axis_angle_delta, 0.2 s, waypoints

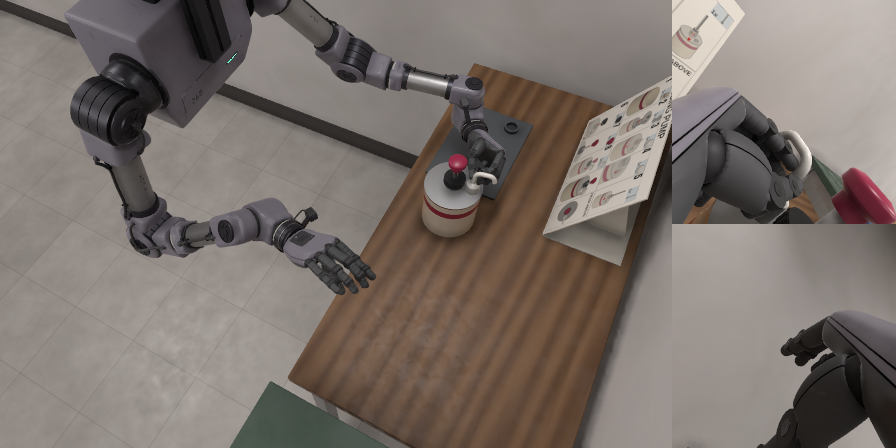R 524 -238 336, 83 -30 -46, 49 0 87, 96, tips 15 -12 123, 26 105 124, 5 106 125, -16 106 122, -40 102 103. L 610 199 182, 0 -100 -1, -99 1 -10, 3, tips 16 -38 124, 21 -57 124, 5 -54 125, -12 -43 56, -28 -40 51. Base. Camera 762 -598 1240, -31 43 -85, 87 49 -7

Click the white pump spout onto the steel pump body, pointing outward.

right position: 0.0 0.0 0.0; rotation: 0.57 -0.22 -0.79 0.1
left position: -0.1 0.0 0.0; rotation: 0.44 0.70 0.56 0.6; gripper: 0.4; thumb: 0.0 0.1 0.0; index: 0.0 -0.1 0.0; middle: 0.0 -0.1 0.0; ring: 0.0 0.0 0.0; little: 0.0 0.1 0.0
